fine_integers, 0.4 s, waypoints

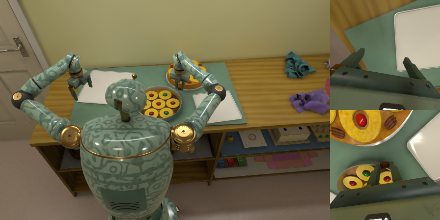R 610 -241 84, -2 -1 -100, -36 -93 2, 28. L 486 307 167, 0 1 -100, 89 -46 -1, 110. Base. Camera -464 -189 1078, 67 3 -75, 2 -100 -2
61018,-24094,8411,30710,-5800,-294,2817,48640,30679,16724,-26809,-16240,-30,11000,0,0,0

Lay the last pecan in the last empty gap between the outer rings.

62630,-15127,8198,31292,-1207,-269,2690,48628,30672,16737,-26821,-16251,-50,11000,8,-5,5
